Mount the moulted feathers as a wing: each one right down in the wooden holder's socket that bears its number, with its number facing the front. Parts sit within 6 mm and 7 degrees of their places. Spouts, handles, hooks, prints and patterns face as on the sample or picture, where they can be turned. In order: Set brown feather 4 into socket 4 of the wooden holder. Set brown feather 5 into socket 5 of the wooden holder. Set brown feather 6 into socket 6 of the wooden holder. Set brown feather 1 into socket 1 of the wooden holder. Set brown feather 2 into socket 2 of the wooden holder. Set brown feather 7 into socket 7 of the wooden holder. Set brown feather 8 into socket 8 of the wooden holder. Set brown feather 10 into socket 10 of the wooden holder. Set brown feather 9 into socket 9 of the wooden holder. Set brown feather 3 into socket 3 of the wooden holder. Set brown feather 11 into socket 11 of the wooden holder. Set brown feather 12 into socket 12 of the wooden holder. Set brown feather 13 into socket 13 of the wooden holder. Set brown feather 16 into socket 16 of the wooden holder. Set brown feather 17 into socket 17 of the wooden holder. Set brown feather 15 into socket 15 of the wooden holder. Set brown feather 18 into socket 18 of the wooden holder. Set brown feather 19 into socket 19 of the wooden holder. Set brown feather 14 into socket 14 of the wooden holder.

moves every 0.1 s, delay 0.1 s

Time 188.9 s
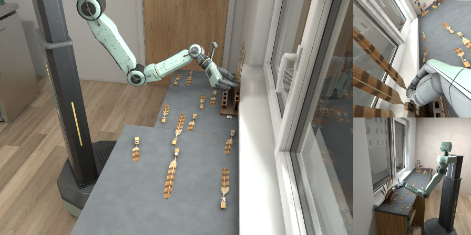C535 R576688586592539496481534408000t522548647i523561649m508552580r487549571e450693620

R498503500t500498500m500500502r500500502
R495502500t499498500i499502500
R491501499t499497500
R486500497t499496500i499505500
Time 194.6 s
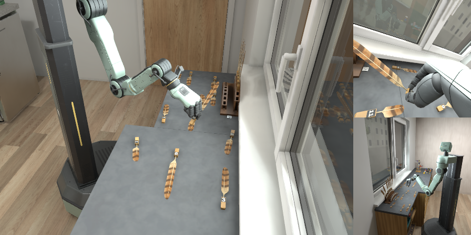C535 R529699538533593515559492420003t519539649i523568651m508554576r487552567e433697596

R523492518520523483500i503482493
R523492518520523484500t503519494i501481492
R523493519520522484500
R523494519519521484500
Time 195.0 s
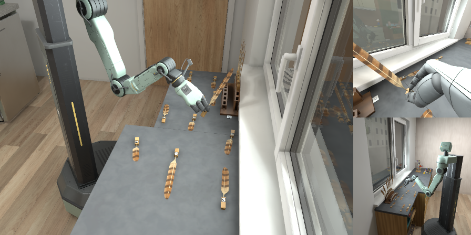C535 R539695546558578524532506405003t519539649i522568650m508554576r487552567e433698600

R523494519519521484500
R523494520519521485500
R524495520518520485500
R525495520517519486500
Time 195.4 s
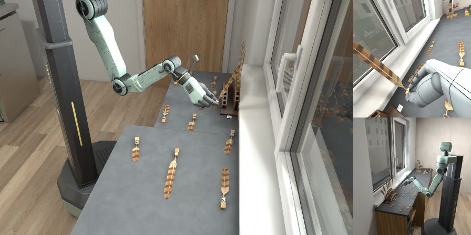C535 R550692554581555521506529404003t519539649i522568650m508554576r487552567e433699605

R526496521517519486500t504518495i503483494
R529497523517519486500t504518494i503483493
R530498523516518487500t503519494i503482493
R531501521513514490500t502514496i502487495
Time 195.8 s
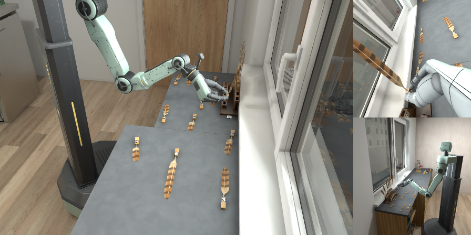C535 R563689564594533507488552416003t519539649i522568650m508554576r487552567e439698609

R530505519509510493500t502509498i501491497
R523506513505505496500i502490497
R514507507t502512497i502487496
R506504502t502510497i502490497
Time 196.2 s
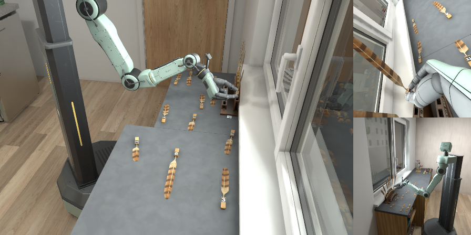C535 R574691569596526501484560422004t519539649i522569650m508554576r487552567e445695612

R501502500500500500500
hold
Rt501509498
Rt501510498
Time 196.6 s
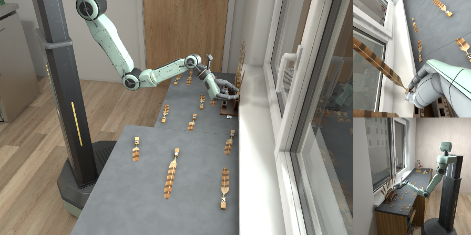C535 R574692569596526501484560422004t520539649i522569651m508554576r487552567e445695612

R499502502498501501500
R499504503497501501500
R500506504498501501500
R500506504
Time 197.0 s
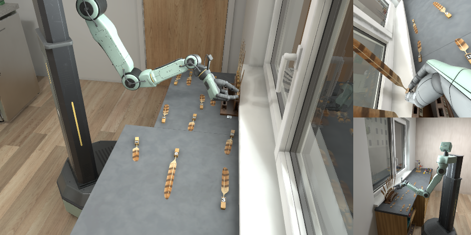C535 R574694570596528499483558420004t519539649i522569651m508554576r487552567e445695613

R500504503
hold
Rt501511497i501489496
Rt501513496i501487495
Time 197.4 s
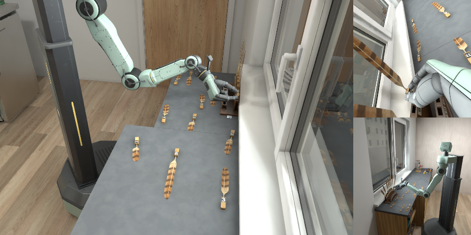C535 R574695571596528499482558420004t520539649i522568650m508554576r487552567e445696613

Rt502516495i502485494
R501502501i503485494
R501504502t502517495i503484494
R501505504
